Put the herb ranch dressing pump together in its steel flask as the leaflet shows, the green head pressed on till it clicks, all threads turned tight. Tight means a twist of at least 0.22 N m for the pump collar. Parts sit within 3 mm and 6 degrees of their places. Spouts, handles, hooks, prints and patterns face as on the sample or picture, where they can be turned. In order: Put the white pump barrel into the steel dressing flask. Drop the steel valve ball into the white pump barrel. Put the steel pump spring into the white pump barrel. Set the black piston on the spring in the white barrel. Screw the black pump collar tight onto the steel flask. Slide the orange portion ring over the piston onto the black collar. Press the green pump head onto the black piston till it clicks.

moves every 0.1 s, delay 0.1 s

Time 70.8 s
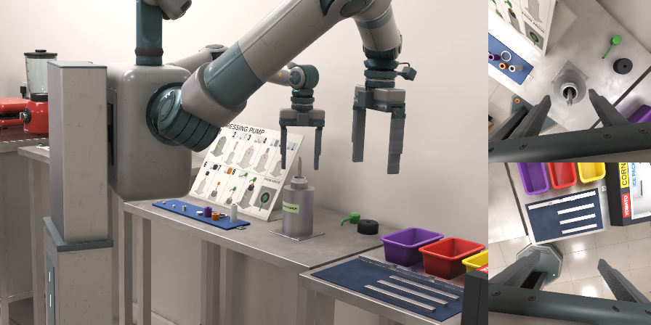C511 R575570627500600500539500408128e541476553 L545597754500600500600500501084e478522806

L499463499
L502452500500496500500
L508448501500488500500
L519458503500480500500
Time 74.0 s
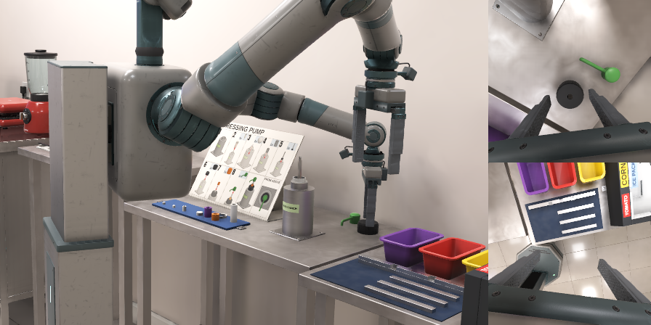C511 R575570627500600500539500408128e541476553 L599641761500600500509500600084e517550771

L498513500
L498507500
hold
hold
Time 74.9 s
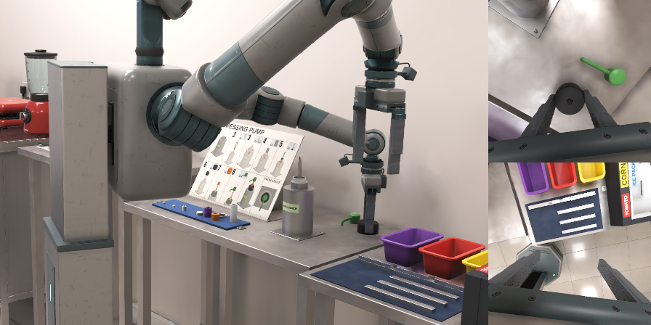C511 R575570627500600500539500408128e541476553 L599645761500600500509500600060e517553770

L498499500500500499490
L498499500500500499490
L498495500
L498490500500499500500
L495478500500493500500e500484503
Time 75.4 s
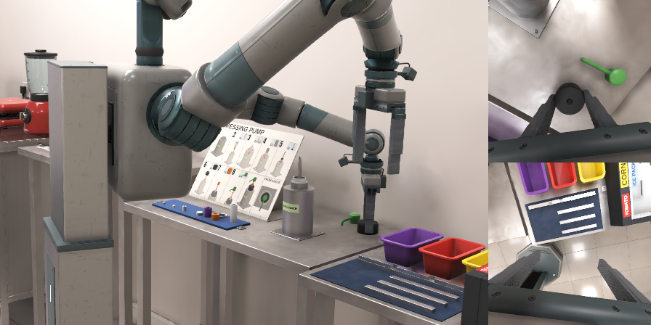C511 R575570627500600500539500408128e541476553 L599644761501600500509500600060e517552771

L489463499499483500500
L480449498499473500500
L471439497499465500500
L464434496499460501500
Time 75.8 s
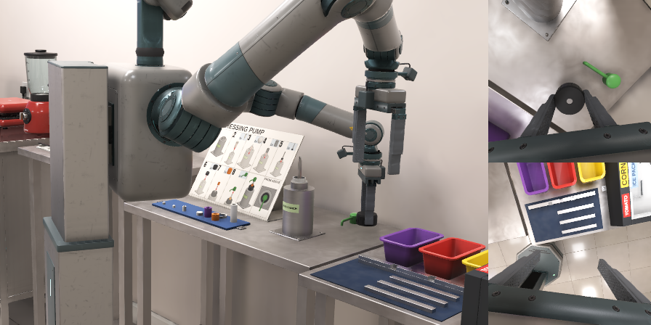C511 R575570627500600500539500408128e541476553 L596633760501600500491500600060e513541778

L460432495499458501500
L458431494499457501500
L456432493499457501500
L455433493500456501500
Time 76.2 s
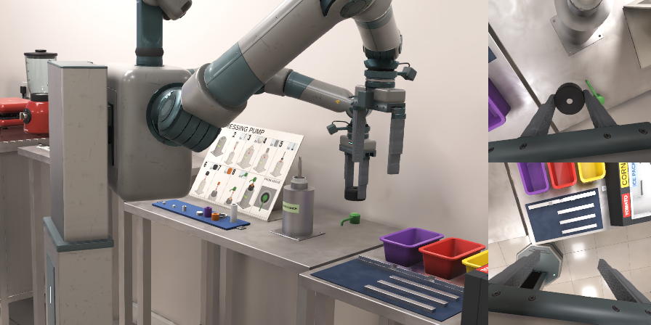C511 R575570627500600500539500408128e541476553 L585613759501600500450501586060e503525787

L453434493500456501500e465451517
L452435493499456501500e465452514
L450436494499456501500
L448439493499456501500
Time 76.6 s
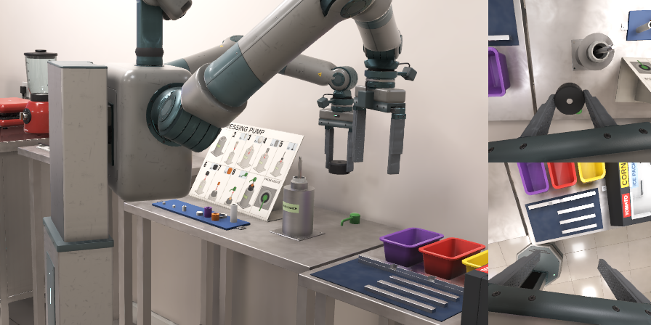C511 R575570627500600500539500408128e541476553 L571593757501600500416501554060e491510793

L445442492499457501500
L445451492500460501500
L448465493500465501500
L457486494500473501500
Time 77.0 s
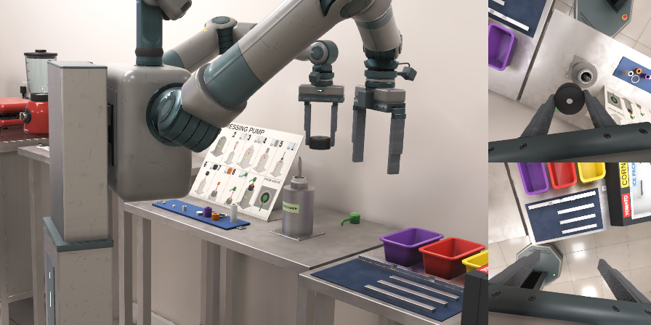C511 R575570627500600500539500408128e541476553 L555576755501600500401501513060e478498796

L468509496499483501500
L480524497499491501500
L489528499
L495522499
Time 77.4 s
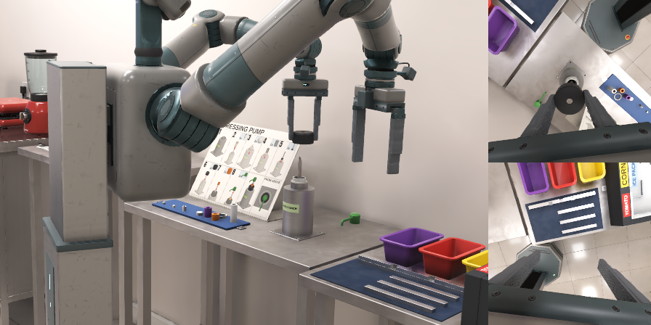C511 R575570627500600500539500408128e541476553 L545578754501600500400501494060e474499799

hold
hold
hold
hold
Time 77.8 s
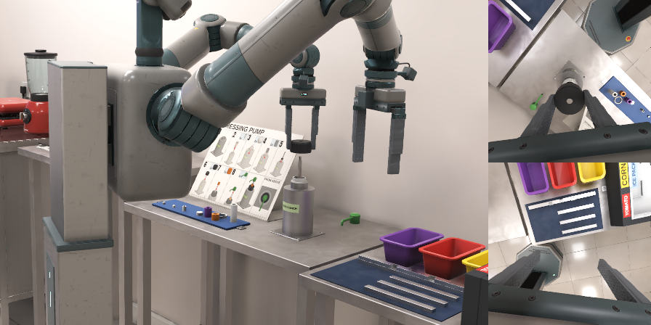C511 R575570627500600500539500408128e541476553 L545583753500600500400500493060e474500800

hold
L499504500e503499498
L499510500
L499519500
